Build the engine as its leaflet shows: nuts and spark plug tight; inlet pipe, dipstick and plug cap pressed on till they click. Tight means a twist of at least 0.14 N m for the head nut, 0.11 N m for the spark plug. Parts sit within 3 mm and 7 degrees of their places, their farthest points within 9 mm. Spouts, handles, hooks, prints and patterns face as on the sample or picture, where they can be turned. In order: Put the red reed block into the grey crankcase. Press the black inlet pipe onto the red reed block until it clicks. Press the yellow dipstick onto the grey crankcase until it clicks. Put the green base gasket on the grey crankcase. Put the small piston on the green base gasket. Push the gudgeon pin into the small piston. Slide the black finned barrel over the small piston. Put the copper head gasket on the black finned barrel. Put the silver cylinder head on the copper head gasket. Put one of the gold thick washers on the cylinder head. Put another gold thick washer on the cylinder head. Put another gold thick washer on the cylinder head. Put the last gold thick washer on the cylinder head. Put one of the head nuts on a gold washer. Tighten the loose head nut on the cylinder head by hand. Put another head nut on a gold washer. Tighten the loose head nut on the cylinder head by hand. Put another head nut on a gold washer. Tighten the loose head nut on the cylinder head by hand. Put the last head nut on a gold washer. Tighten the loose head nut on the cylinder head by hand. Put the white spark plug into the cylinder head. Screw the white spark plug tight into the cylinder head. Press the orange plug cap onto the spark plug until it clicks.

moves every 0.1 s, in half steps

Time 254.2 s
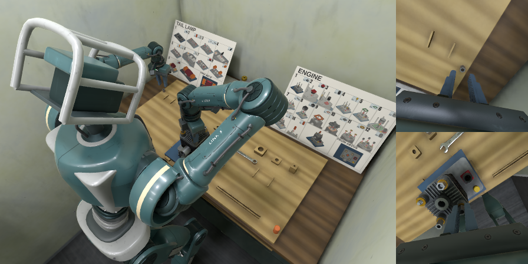C550 R485689395500600500539501408013e531598348 L438722516499600500410499544027e383655467

R500496503501572502500
R501498502501548502500
hold
hold
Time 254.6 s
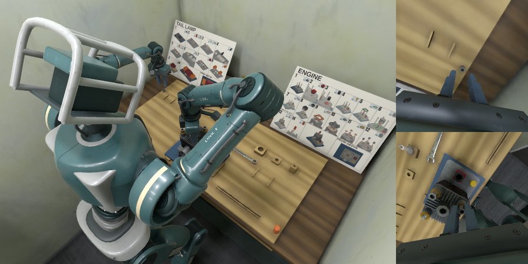C550 R485689395499600501506501400014e529594347 L438722516499600500410499544027e383655467

hold
R500498503500500500521 L500524500500488500500
L500544500500476500500
L498554501500480500500
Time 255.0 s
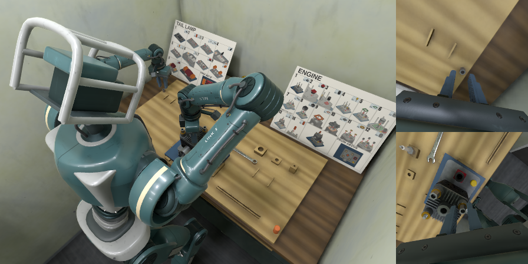C550 R485689395499600501506501400026e529594348 L438727516499600500407499536027e383657467

R500496497 L500542503500490500500
R500482497 L500526500
R500468497
R512464489
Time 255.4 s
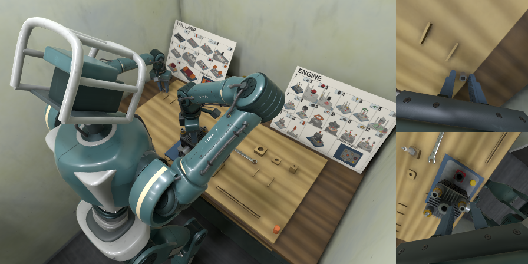C550 R485686395499600501506501400035e529593345 L439733516499600500405499532027e385660466

R526470474
R550492449
R569514428
R579530415
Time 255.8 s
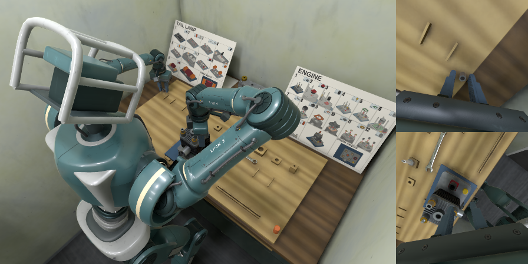C550 R495683386499600501506501400035e535594331 L438733516499600500405499532027e385660466

R579536415e564574387
R578540417e571614377
R581542414499500498500e558640365
R581542414e530644357
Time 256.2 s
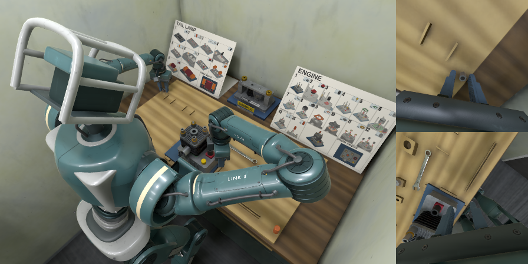C550 R511691368499600501506501400035e548615305 L438733516499600500405499532027e385660466

R581542414e497628359
R584542415e469606369
R584542415e451592375
R584542415
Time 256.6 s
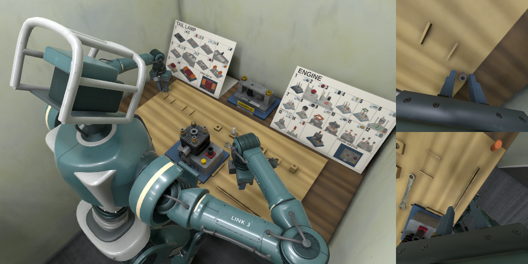C550 R528700351499600502506502400035e544638277 L438733516500600500405499532027e385660466

R584542415
R582540416
R581542414
R576544421e445532451
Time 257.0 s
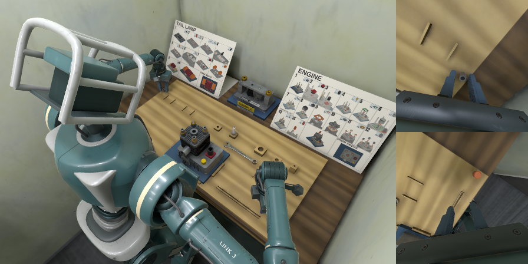C550 R545708334499600502506502400035e530650260 L438733516499600500405499532027e385660466

R569548428e458526469
R550546449e475516483
R532540469498500497500
R513524488
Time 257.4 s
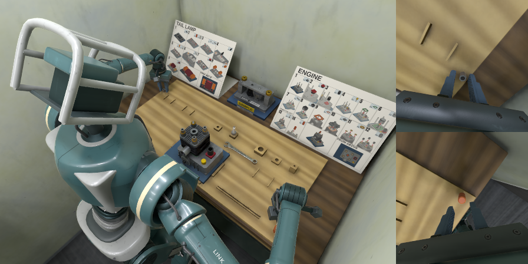C550 R556717323500600501506501400035e524653255 L438733516499600500405499532027e385660466

R505508496
hold
R500500500
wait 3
R500502500 L500502500
hold
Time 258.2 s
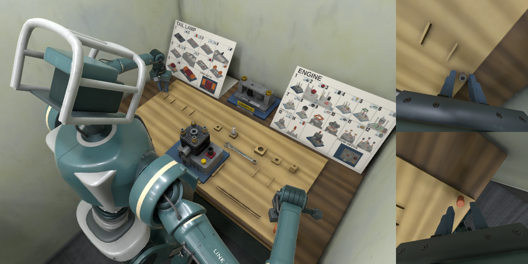C550 R556719322501600500506500400035e524653255 L438733516499600500405499532027e385660466

hold
hold
L500500500500500500472
hold
hold
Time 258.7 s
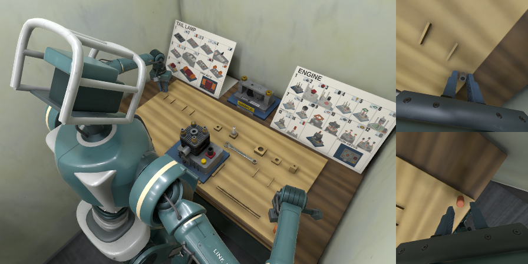C550 R556719322501600500506500400035e524653255 L438733516499600500405499532016e385660466

hold
hold
hold
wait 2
L500476497500490500500
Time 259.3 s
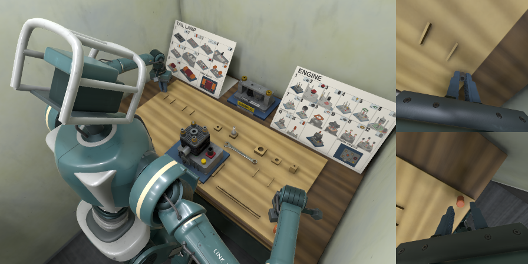C550 R556719322501600500506500400035e524653255 L438733516499600500405499532012e385660466

L503452490500478500500
L513438471500454500500
L522442449500430500500
L532450432500410500500
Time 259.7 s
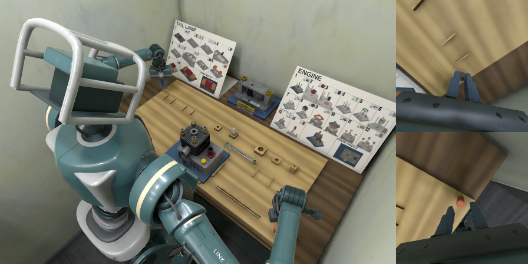C550 R556719322501600500506500400035e524653255 L442721509500600501400500494012e380656467

L535456423498400501500
L541460414498398501500
L544460407498396501500
L546458403500396500500e507488503
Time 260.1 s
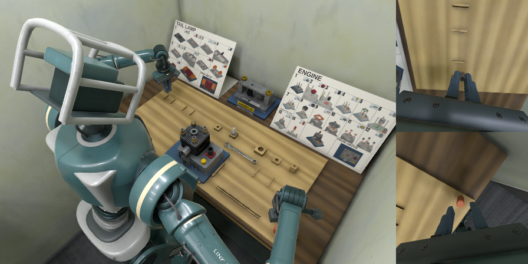C550 R556719322501600500506500400035e524653255 L450712491499600500429500429012e379654467

L546458400500394500500e515486504
L545458401500394500500
L546458403497394500500
L546460403497394500500
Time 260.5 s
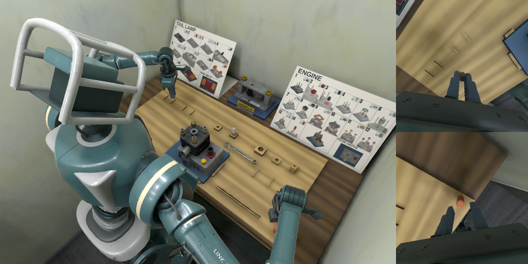C550 R556719322501600500506500400035e524653255 L460703470500600500497500400012e383652467

L546460403500396500500
L546458403501396502500
L546458403500396500500
L547460402500394500500
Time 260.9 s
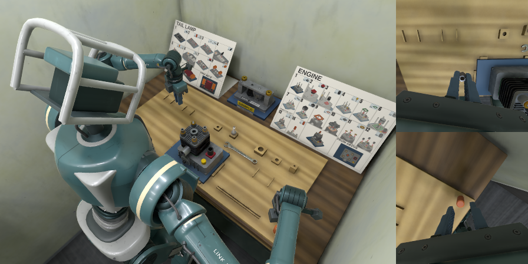C550 R556719322501600500506500400035e524653255 L469695450501600500564500424012e394651468

L547460402500394500500
L547458402498394501500e581464489
L545460406500394500500e574454486
L541464414500392500500e573462482
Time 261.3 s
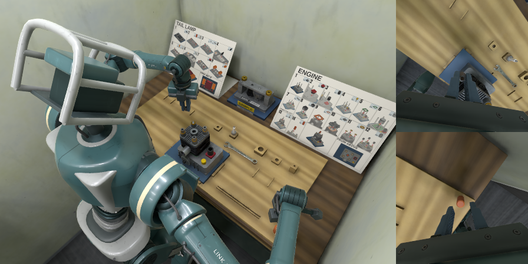C550 R556719322501600500506500400035e524653255 L478686429500600501599500488012e411645465

L535474423500392500500e565474478
L530488436500402500500
L525504450500426500500
L517510465499456498500
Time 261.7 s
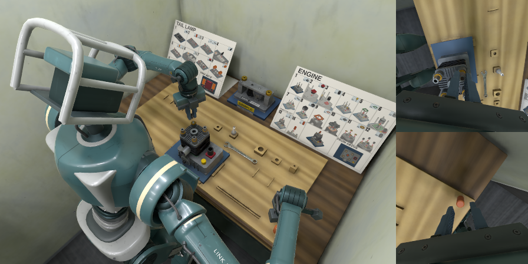C550 R556719322501600500506500400035e524653255 L484685417500600501588500547012e423641461

L507508483499480498500
hold
hold
hold
L501510502
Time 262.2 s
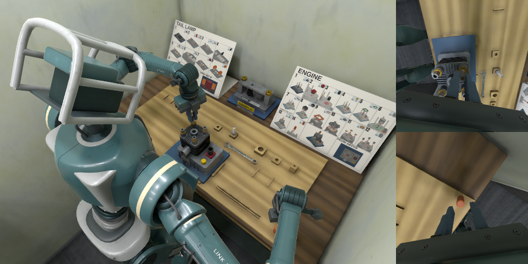C550 R556719322501600500506500400035e524653255 L485685416501600500586499552012e424641460

L501518502
L501520502
L500516500
hold
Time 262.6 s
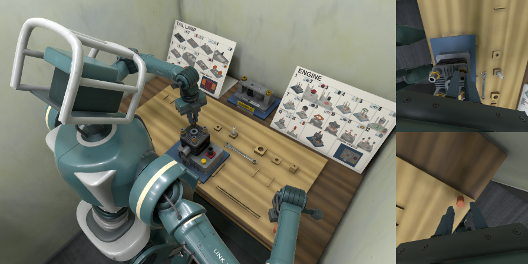C550 R556719322501600500506500400035e524653255 L485689416501600500586499552012e424643460

hold
L498506501500550500500
L498506501500600500500
L500506500500624500500
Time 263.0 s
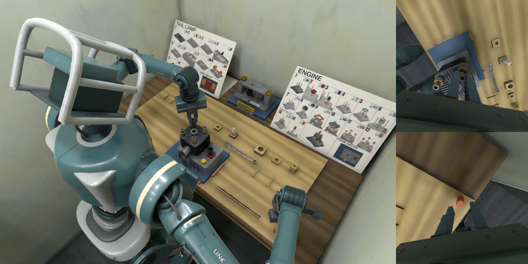C550 R556719322501600500506500400035e524653255 L485689416501600500599499510012e424643460

L500506500500626500500
L500506500500626500500
L501506502500628500500
L503506500500628500500
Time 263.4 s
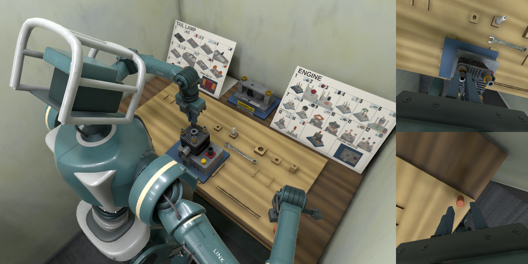C550 R556719322501600500506500400035e524653255 L484689416501600500570500429012e424644460

L503506500500626500500
L503506500500626500500
L504506499500626500500
L503506498500628500500
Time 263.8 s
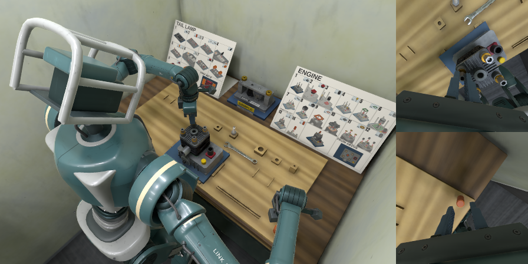C550 R556719322501600500506500400035e524653255 L484689416500600500489500401012e424644460

L503506498500628500500
L503506498500626500500
L504506495500626500500
L504506495500626500500
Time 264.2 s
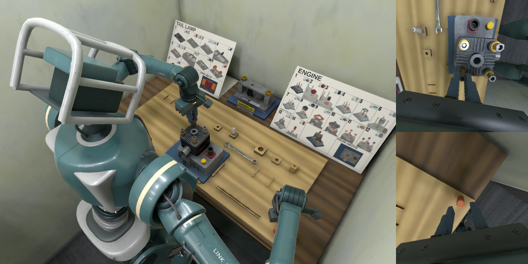C550 R556719322501600500506500400035e524653255 L485689417501600500416501446012e424644460

L504506495500628500500
L503506493498628501500
R500500500 L501506494498628501500
L501506494500626500500
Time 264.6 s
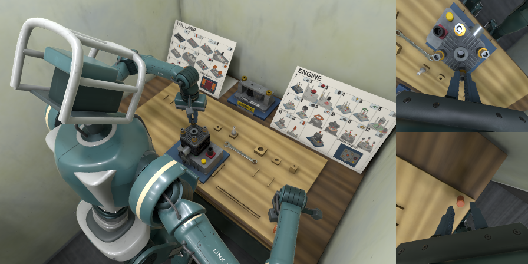C550 R556719322501600500506500400035e524653255 L485689417501600500405500531012e424645460

L500506493500626500500
L498506494498628501500
L498506494500626503500
L498506494500628503500
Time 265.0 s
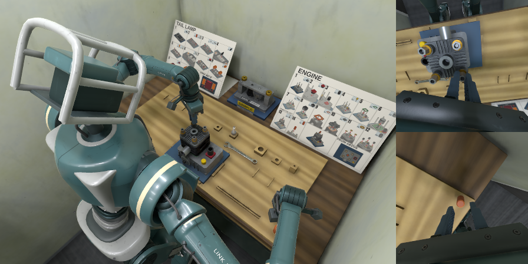C550 R556719322501600500506500400035e524653255 L485689416501600501464500593012e424645460

L498506497500626503500
L498506497498628501500
L498506497500618503500
L498506497501576502500
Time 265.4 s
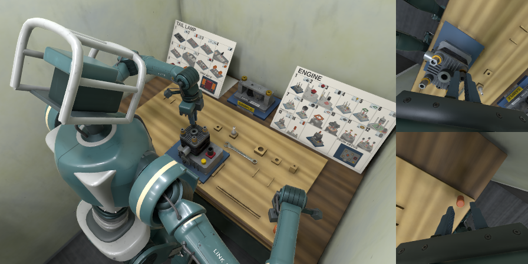C550 R556719322501600500506500400035e524653255 L485689416501600500546499589012e424645460

L497506500501532502500
hold
hold
L497506500498468501510
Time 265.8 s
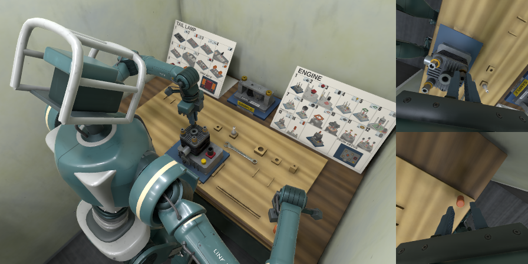C550 R556719322501600500506500400035e524653255 L485689416501600500550499587012e424645460

L497506500498430501508
L499504498501398502500
L500498500501384502500
L500498500500378500500
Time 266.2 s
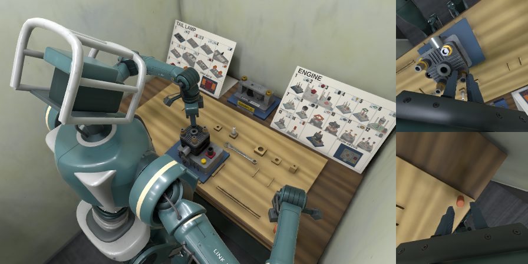C550 R556719322501600500506500400035e524653255 L485689416500600500479500598020e425646460

L500500500500374500500
L500500500502374499500
L500500500502374499500
L500498500500374500500
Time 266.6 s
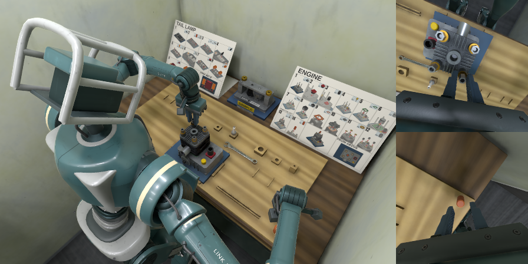C550 R556719322501600500506500400035e524653255 L485689416500600501411500545020e424645460

L500500500500374500500e497494502
L500500500500376500500
L500500500500374500500
L500500500500374500500
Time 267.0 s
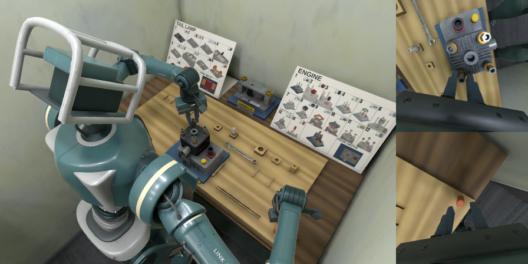C550 R556719322501600500506500400035e524652255 L485689416500600500409500458020e424644460

L500500500500376500500
L500500500500374500500
L500500500502372499500
L500498500502374499500
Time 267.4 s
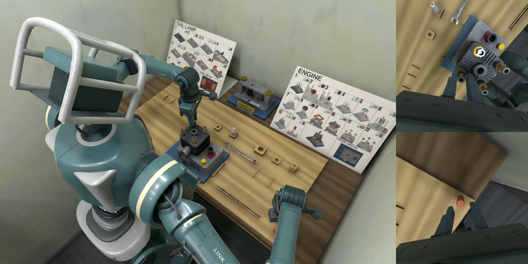C550 R556719322501600500506500400035e524652255 L485689416500600500477500403020e424644460

L500498500500376500500
L500500500500376500500
L500500500500374500500
L500500500500374500500
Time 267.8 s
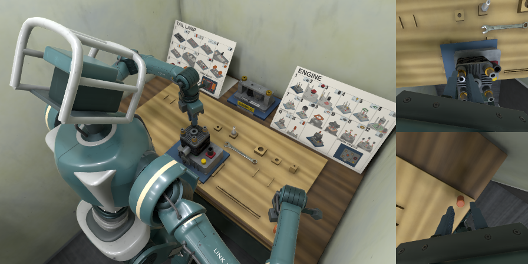C550 R556719322501600500506500400035e524652255 L485689416500600500560500420020e424644460

L500500500500372500500
L500500500500374500500
L500500500500384500500
L500500500500424500500
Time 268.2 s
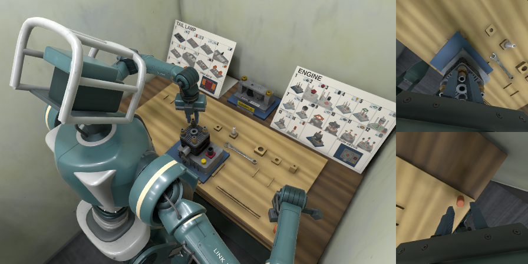C550 R556719322501600500506500400035e524652255 L485689416500600500600500492020e424644460

L500500500500468500500
hold
hold
L500500500500510500480
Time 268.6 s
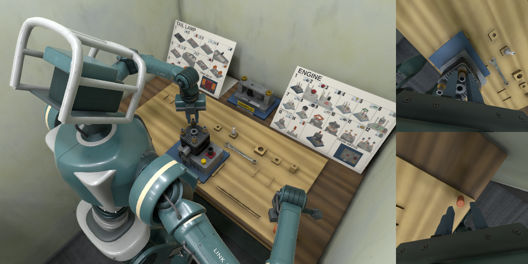C550 R556719322501600500506500400035e524652255 L485689416500600500600500498020e424644460

L500500500500524500500
L500500500500560500500
L500500500500596500500
L502500499500614500500
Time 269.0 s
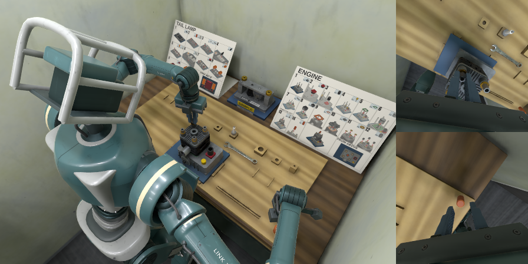C550 R556719322501600500506500400035e524652255 L485689416500600500587500450012e424644460

L502500499500620500500
L502500499500620500500
L502500499500620500500
L502500499500620500500
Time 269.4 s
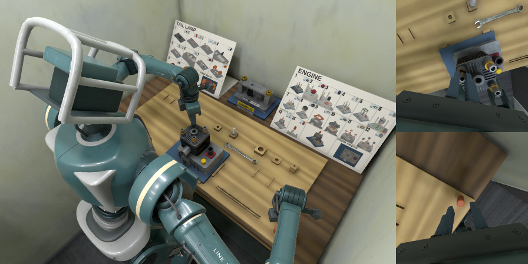C550 R556719322501600500506500400035e524652255 L484689416500600500520500402012e424644460

L503500498500620500500
L503500498500622500500
L503500498500622500500
L502500496500620500500
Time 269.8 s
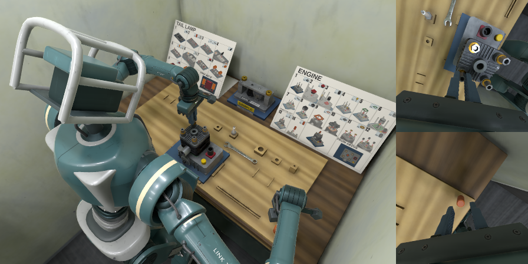C550 R556719322501600500506500400035e524652255 L485689416500600501439501421012e424645460

L502500496498622501500
L502500496498622501500
L502500496498622501500
L501500494498622501500
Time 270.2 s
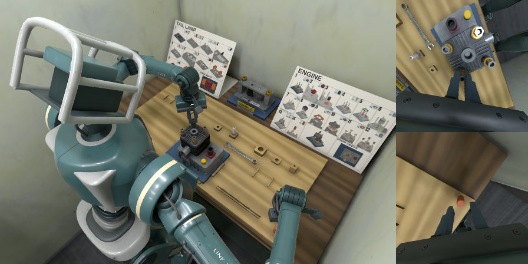C550 R556719322501600500506500400035e524652255 L485689416500600501400500495012e424645460

L501500494498622501500
L501500494498622501500
L499500496498622501500
L499500496498622501500
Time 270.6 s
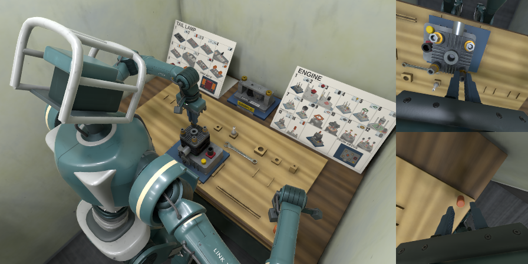C550 R556719322501600500506500400035e524652255 L485689416501600501432500573012e424645460

L499500496498620501500
L499500496498620501500
L498500497500622503500
L498500497500622503500
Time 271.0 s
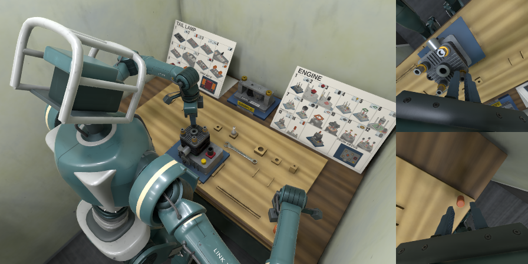C550 R556719322501600500506500400035e524652255 L485689416501600500511500599012e424645460

L498500497500612503500
L499500498500574500500
hold
L499500498
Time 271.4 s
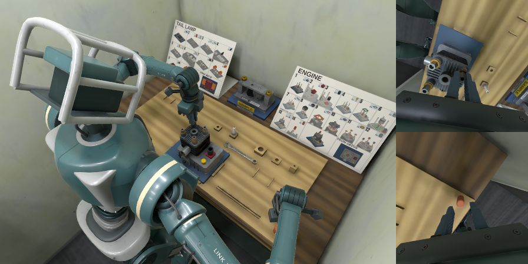C550 R556719322501600500506500400035e524652255 L485689416501600500552500586012e424646460

L499500498501500502500
hold
hold
L499500498500466500510
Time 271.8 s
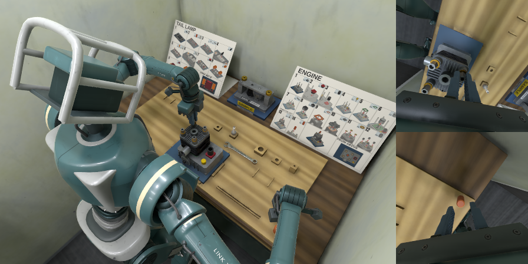C550 R556719322501600500506500400035e524652255 L485689416501600500550499586012e424645460

L499500498500430500508
L499500498500398500500
L500500500500382500500
L500500500500376500500
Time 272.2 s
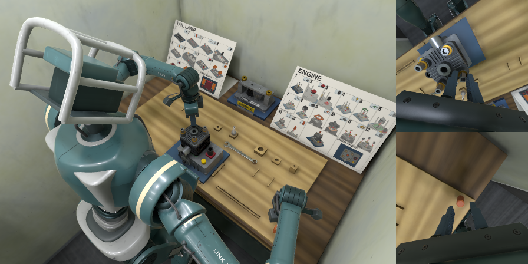C550 R556719322501600500506500400035e524652255 L485689416501600500479500598020e424646460

L500500500500374500500e497494502
L498500501500374500500
L498500501500374500500
L500500500500374500500
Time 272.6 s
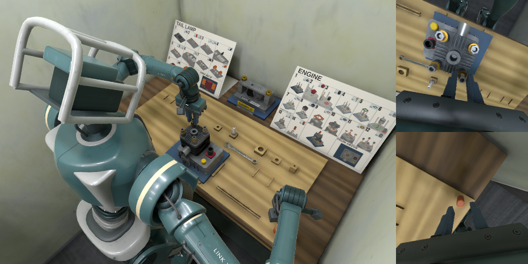C550 R556719322501600500506500400035e524652255 L485689416500600500411500545020e424645460

L500500500500374500500
L500500500500374500500
L500500500500374500500
L500500500500374500500
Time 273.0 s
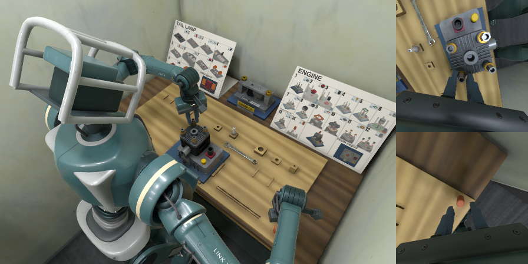C550 R556719322501600500506500400035e524652255 L485689416500600500409500458020e424645460

L500500500500374500500
L500500500500374500500
L500500500502374499500
L500500500502374499500
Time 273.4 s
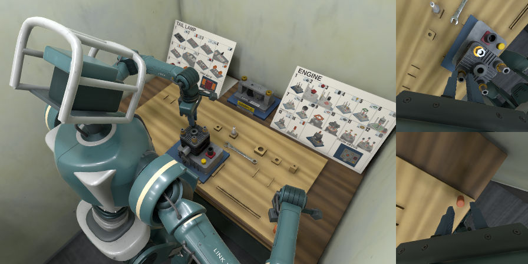C550 R556719322501600500506500400035e524652255 L485689416500600500476500403020e424645460

L500500500500376500500
L500500500500374500500
L500500500500374500500
L500500500500374500500
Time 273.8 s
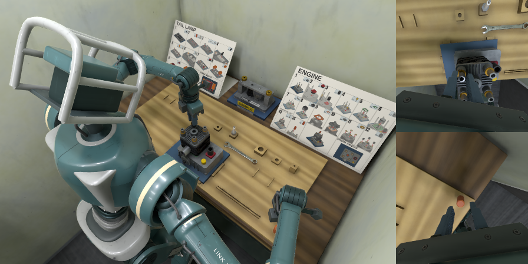C550 R556719322501600500506500400035e524652255 L485689416500600500561500421020e424644460

L500500500500374500500
L500500500500374500500
L502500499500384500500
L500500500500424500500
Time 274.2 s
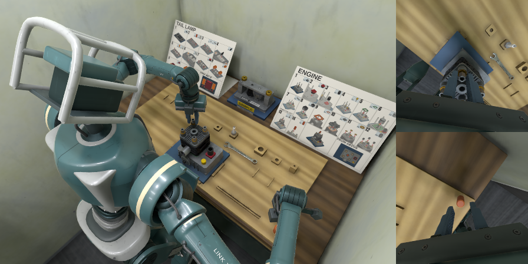C550 R556719322501600500506500400035e524652255 L485689416500600500600500492020e424644460

L500500500
L500500500500494500500
hold
hold
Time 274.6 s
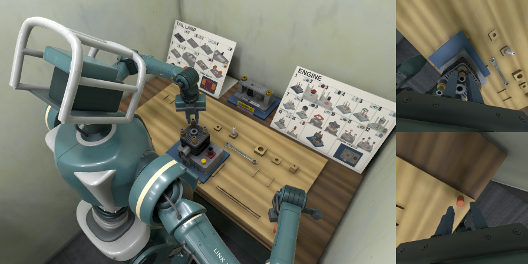C550 R556719322501600500506500400035e524652255 L485689416500600500600500499020e424644460

L500500500500510500480
L500500500500524500500
L500500500500560500500
L500500500500596500500
